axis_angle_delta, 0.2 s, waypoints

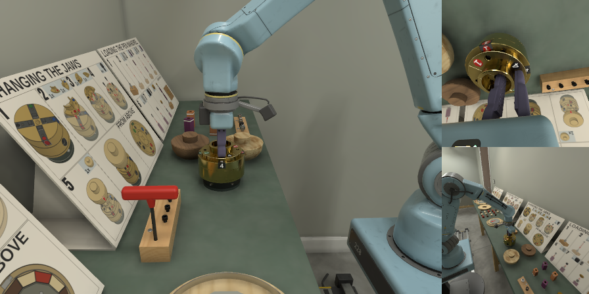R 479 -105 91, 0 0 -100, 1 100 0, 15. Camera 493 474 350, -2 -92 -40, -100 3 -1

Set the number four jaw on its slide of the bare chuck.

position: 0.1 0.0 1.4; rotation: 0.84 0.52 0.14 0.2; gripper: 1.6
